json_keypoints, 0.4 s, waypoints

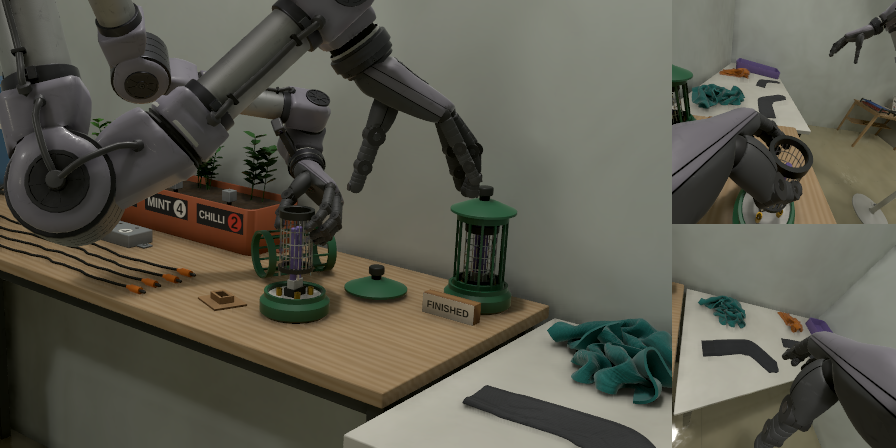R 452 -217 1140, 0 0 -100, 100 0 0, 96, tips 15 -12 123, 26 105 124, 5 106 125, -16 106 122, -40 102 103. L 380 318 952, -49 -62 -61, -78 63 -1, 47, tips 15 -16 124, 23 -77 125, 5 -79 126, -13 -76 122, -33 -73 110. Base. Camera 239 -1232 1362, 13 96 -25, 99 -12 4
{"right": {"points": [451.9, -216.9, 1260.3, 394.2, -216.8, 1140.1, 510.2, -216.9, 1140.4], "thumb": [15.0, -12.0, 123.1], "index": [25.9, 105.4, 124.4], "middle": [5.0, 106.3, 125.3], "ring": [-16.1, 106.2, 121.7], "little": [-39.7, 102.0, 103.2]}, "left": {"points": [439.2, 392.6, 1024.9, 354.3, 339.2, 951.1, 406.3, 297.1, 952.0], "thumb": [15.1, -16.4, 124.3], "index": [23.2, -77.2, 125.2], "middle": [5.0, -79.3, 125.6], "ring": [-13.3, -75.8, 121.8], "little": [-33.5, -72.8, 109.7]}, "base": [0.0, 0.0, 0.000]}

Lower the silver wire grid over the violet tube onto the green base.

{"right": {"points": [452.0, -216.8, 1260.2, 394.3, -216.7, 1140.1, 510.3, -216.7, 1140.4]}, "left": {"points": [439.1, 392.4, 1012.5, 359.9, 334.9, 938.3, 400.6, 301.9, 938.9], "thumb": [17.1, -44.1, 117.8], "index": [22.3, -61.6, 122.3], "middle": [5.0, -68.5, 123.4], "ring": [-13.4, -71.6, 121.0], "little": [-33.8, -73.3, 109.7]}, "base": [-0.1, 0.0, 0.000]}
